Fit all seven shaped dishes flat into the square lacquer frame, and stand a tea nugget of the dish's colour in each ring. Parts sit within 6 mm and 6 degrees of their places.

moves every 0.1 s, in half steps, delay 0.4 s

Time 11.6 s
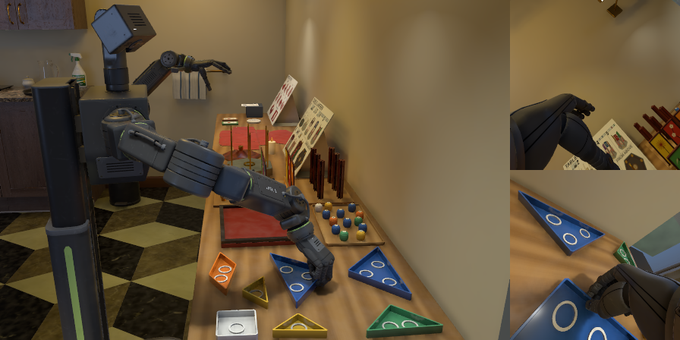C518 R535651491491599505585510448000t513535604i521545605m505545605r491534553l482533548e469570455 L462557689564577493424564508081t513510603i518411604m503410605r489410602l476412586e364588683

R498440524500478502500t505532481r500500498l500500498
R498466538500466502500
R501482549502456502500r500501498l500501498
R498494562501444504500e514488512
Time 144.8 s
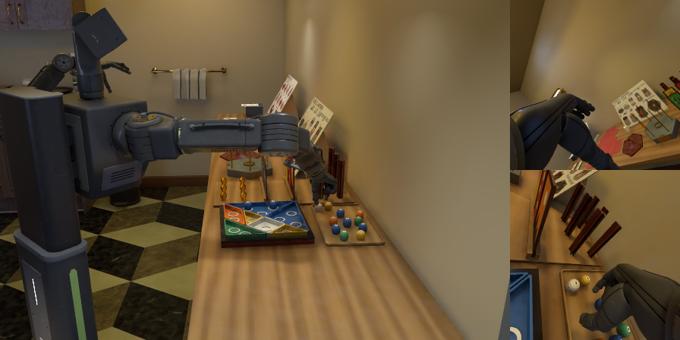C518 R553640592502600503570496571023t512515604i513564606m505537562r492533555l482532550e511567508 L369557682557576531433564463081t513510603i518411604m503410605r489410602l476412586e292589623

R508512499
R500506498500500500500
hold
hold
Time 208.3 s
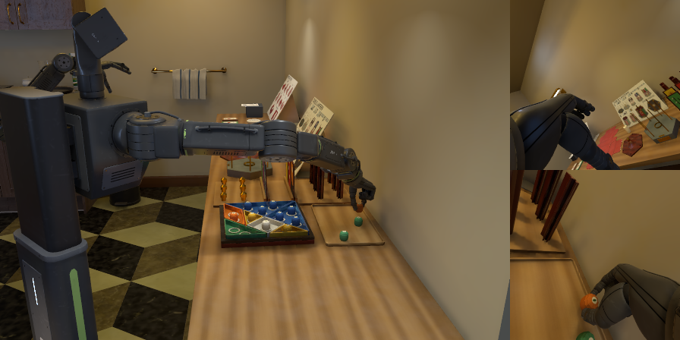C518 R579641587504600503580495560012t513521604i513555605m505537556r492534550l482533546e511573520 L369557682557576530433564463081t513510603i518411604m503410605r489410602l476412586e292589623

R340498498500432502500
R331498496500428502500
R326498497500426502500
R324500497502426502500r499501499
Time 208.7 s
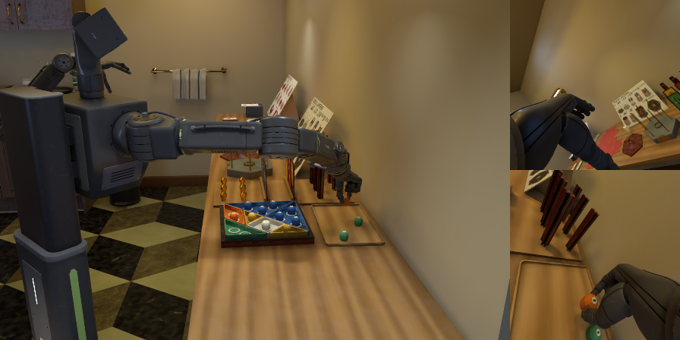C518 R566637587504600504566495575012t513521604i513554605m505537554r492534549l482534544e511569508 L369557682557576530433564463081t513510603i518411604m503410605r489410602l476412586e292589623

R324500497499426504500
R326500497499426504500e494502485
R328500498499426504500e500500502
R334500499500430502500e503496509
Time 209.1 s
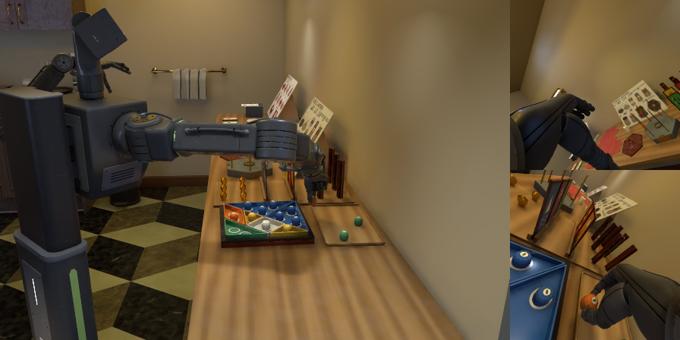C518 R538637586503600505532495595013t513521604i513554605m505538553r492535548l482535543e509568496 L369557682557576530433564463081t513510603i518411604m503410605r489410602l476412586e292589623

R346500498500436502500
R371500498499446504500
R399500499499456504500
R428504497499468504500
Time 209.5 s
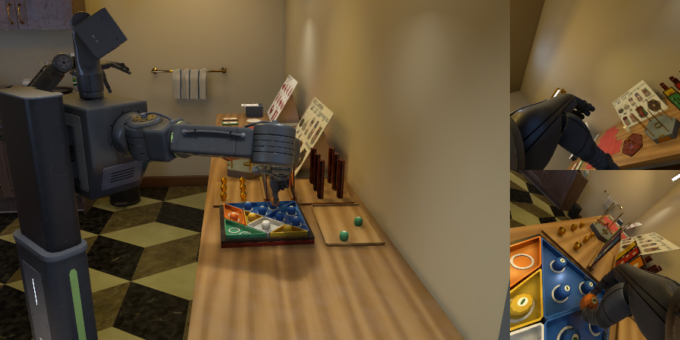C518 R509637586501600505490495599013t513521604i513554605m505538553r491535547l482535543e508569492 L369557682557577530433564463081t513510603i518411604m503410605r489410602l476412586e292589623

R450506496502478502500
R468504497502488502500
R482502497
R492502499500496500500
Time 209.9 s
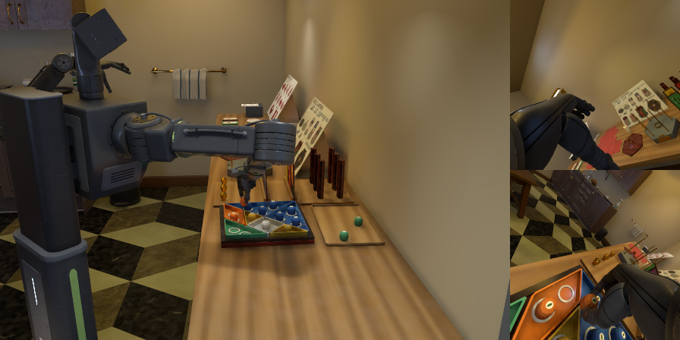C518 R487637586499600504458495591013t513521604i513554605m505538553r491535547l482535543e509569495 L369557682557576530433564463081t513510603i518411604m503410605r489410602l476412586e292590623

hold
hold
Rt500510497r500501500
hold
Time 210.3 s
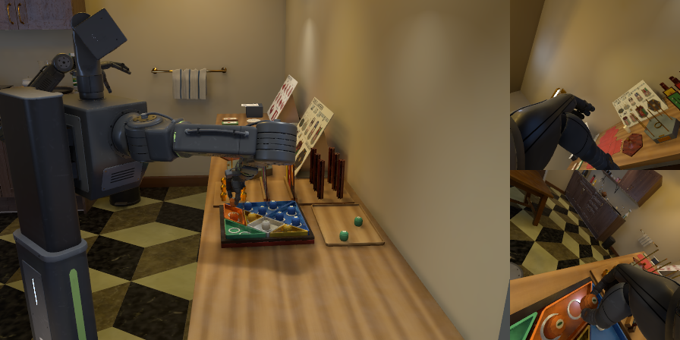C518 R480638586497600505449495586013t513521604i513554605m505538553r491535547l482535543e509569497 L369557682557576531433564463081t513510603i518411604m503410605r489410602l476412586e292590623

hold
R498510498
R498522498
R498532498
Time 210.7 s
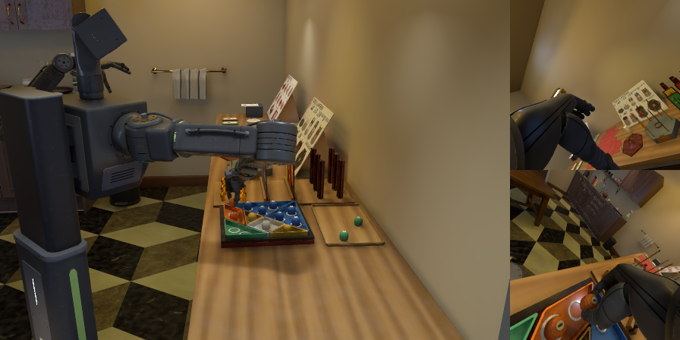C518 R480638586497600504448495585013t513521604i513554605m505538553r491536547l482535543e509569498 L369557682557576530433564463081t513510603i518411604m503410605r489410602l476412586e292590623

R500532498
R500528498
R500522498
R498514500
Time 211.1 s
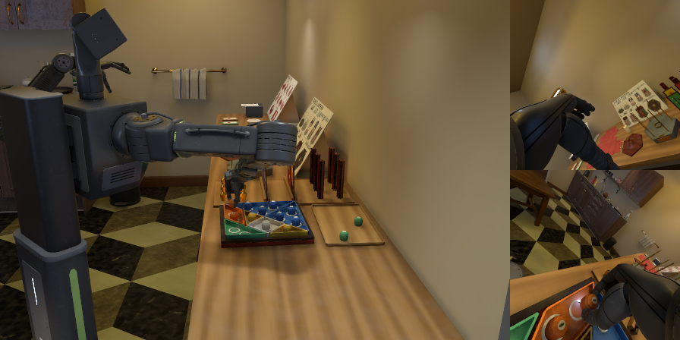C518 R479640586497600504448495585012t513521604i513554605m505538553r491536547l482535543e510570498 L369557682557576531433564463081t513510603i518411604m503410605r489410602l476412586e292590623

R500508500t501508498i501493498
Rt500503500i500498500
R500502498t500499500i500501500
Rt500499500i500501500
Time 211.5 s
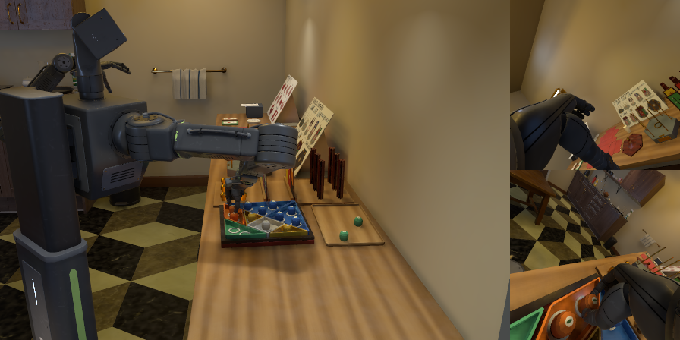C518 R480645586497600504448495585012t513521604i513554605m505538553r491536547l482535543e510572500 L369557682557577530433564463081t513510603i518411604m503410605r489410602l476412586e292590623

Rt500498500i500501500
Rt500497500i500502500
Rt500498500
Rt500499500i500503500m500499502r500500501l500500501
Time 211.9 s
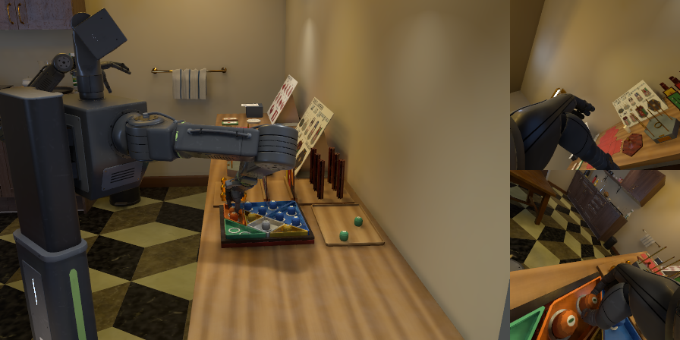C518 R480646586497600504448495585014t513520604i513556606m505538553r491536547l482535543e510572500 L369557682557576530433564463081t513510603i518411604m503410605r489410602l476412586e292590623

R498496498t500501500m500499505r500500503l500499503
R498484498m500500505r500499504
R500472498m500500505r500497504l501499504e501482494
R505464497m500500504r500498503e498482490
R509464493500502500500r500499503l501499502
R524474486500504500500l500499502
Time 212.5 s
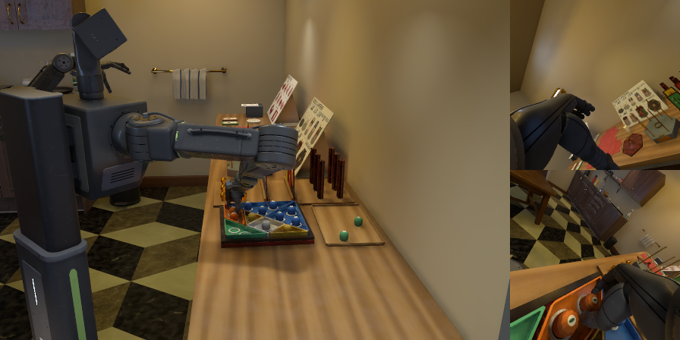C518 R480646586497600504448495585018t513518604i513560606m505537556r491536549l482535544e510572500 L369557682557576530433564463081t513510603i518411604m503410605r489410602l476412586e292590623

R544486476500508500500t500497501i500503500m500500501r500500502
R574494467500512500500t500496501i500504500
R598498456500514500500t500497500
R620500446500518500500
